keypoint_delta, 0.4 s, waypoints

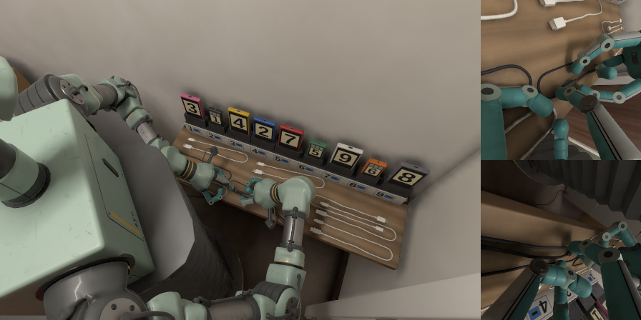R -18 892 351, -57 77 27, -70 -63 33, 31, tips 0 28 103, 18 10 147, -18 10 147. L -75 891 374, 77 62 -14, 61 -79 -11, 9, tips 0 0 146, 16 -9 109, -17 -10 108. Base. Camera 1705, -4 88 48, 100 5 0

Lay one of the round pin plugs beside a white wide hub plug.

R494500503497496502503502499t500500499i500500500m500500500 L500501500503496500497503500t500500500i500500500m500500500 B500500500
